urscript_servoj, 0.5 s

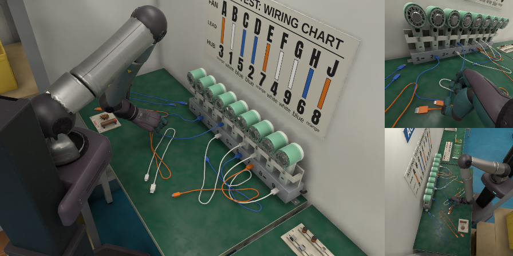R joints 29 68 32 120 53 -71 22, 477 -102 46, 47 -1 -88, 1 -100 1, 13, tips 17 27 107, 17 67 108, 6 43 74, -10 40 66, -22 39 59. Torso joints 780. Base. Camera -459 -472 901, 73 17 -66, 24 -97 1
servoj([0.5085, 1.1921, 0.5513, 2.0901, 0.9269, -1.2342, 0.3841])
rq_move(221)
set_thumb([0.017, 0.027, 0.107])
set_index([0.017, 0.067, 0.108])
set_middle([0.006, 0.043, 0.074])
set_ring([-0.010, 0.040, 0.066])
set_little([-0.022, 0.039, 0.059])
set_torso([0.780])
set_base([0.000, 0.000, 0.0000])

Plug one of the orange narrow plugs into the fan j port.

servoj([0.4935, 1.2039, 0.5154, 2.1558, 0.7842, -1.1946, 0.3402])
rq_move(219)
set_ring([-0.010, 0.040, 0.067])
set_little([-0.021, 0.039, 0.059])
set_base([0.000, 0.000, -0.0002])
